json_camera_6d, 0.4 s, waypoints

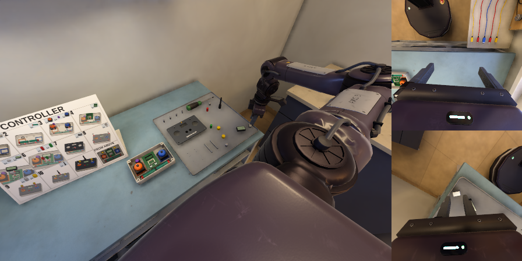R 293 -56 796, -1 62 79, -26 76 -60, 30. L -399 320 280, 0 62 78, -85 41 -33, 110. Base. Head -46 52. Camera 651, 0 -62 -79
{"right": {"position": [0.293, -0.056, 0.796], "rotation": [0.965, 0.212, -0.157, -0.264, 0.756, -0.599], "gripper": 0.030}, "left": {"position": [-0.399, 0.320, 0.280], "rotation": [0.527, 0.665, -0.529, -0.850, 0.413, -0.328], "gripper": 0.110}, "base": [0.000, 0.000, 0.000], "head": [-0.800, 0.900]}

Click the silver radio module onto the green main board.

{"right": {"position": [0.292, -0.053, 0.799], "rotation": [0.966, 0.206, -0.155, -0.257, 0.760, -0.597], "gripper": 0.030}, "left": {"position": [-0.399, 0.320, 0.279], "rotation": [0.527, 0.665, -0.529, -0.850, 0.414, -0.327], "gripper": 0.110}, "base": [0.000, 0.000, 0.000], "head": [-0.800, 0.900]}
